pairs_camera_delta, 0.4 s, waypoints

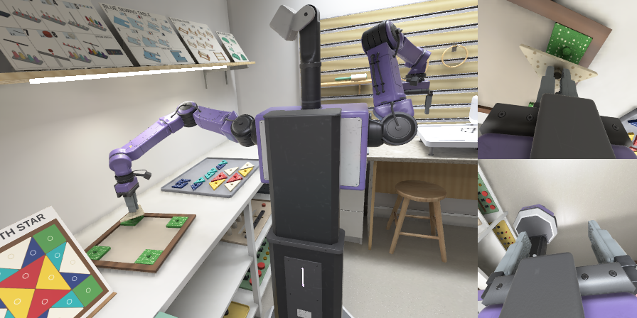R 730 -201 1113, 10 94 32, 91 4 -41, 94. L -432 201 1081, 12 94 32, 6 -33 94, 13. Base. Camera 564, -11 -94 -32

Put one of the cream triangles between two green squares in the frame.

R: position x=+0 y=+0 z=+0 rotation rx=+0.0 ry=+0.0 rz=-0.1 | L: position x=-54 y=+42 z=-73 rotation rx=-0.3 ry=-1.3 rz=+0.3 grip=-13 | base forward=+0 left=+0 turn_left=+0.0
